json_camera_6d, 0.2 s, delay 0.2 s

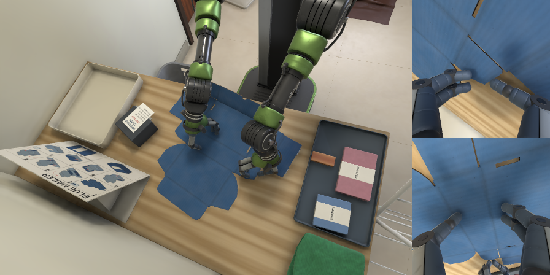R 1 6 953, 33 46 83, 67 -73 13, 69, tips 0 -43 144, 12 43 145, -12 43 146. L 165 131 877, -22 56 80, 98 15 17, 28, tips 0 22 129, 12 -23 130, -12 -23 130. Base. Camera 884, -19 -39 -90
{"right": {"position": [0.001, 0.006, 0.953], "rotation": [-0.660, -0.513, 0.549, 0.674, -0.727, 0.132], "gripper": 0.069, "thumb": [0.000, -0.043, 0.144], "index": [0.012, 0.043, 0.145], "middle": [-0.012, 0.043, 0.146]}, "left": {"position": [0.165, 0.131, 0.877], "rotation": [0.023, -0.816, 0.578, 0.975, 0.145, 0.166], "gripper": 0.028, "thumb": [0.000, 0.022, 0.129], "index": [0.012, -0.023, 0.130], "middle": [-0.012, -0.023, 0.130]}, "base": [0.000, 0.000, 0.000]}

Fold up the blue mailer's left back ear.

{"right": {"position": [0.004, 0.010, 0.965], "rotation": [-0.660, -0.513, 0.548, 0.674, -0.727, 0.132], "gripper": 0.071, "thumb": [0.000, -0.044, 0.144], "index": [0.012, 0.043, 0.145], "middle": [-0.012, 0.043, 0.145]}, "left": {"position": [0.163, 0.129, 0.879], "rotation": [0.022, -0.817, 0.577, 0.975, 0.145, 0.168], "gripper": 0.031, "thumb": [0.000, 0.025, 0.130], "index": [0.012, -0.023, 0.131], "middle": [-0.012, -0.023, 0.131]}, "base": [0.000, 0.000, 0.000]}
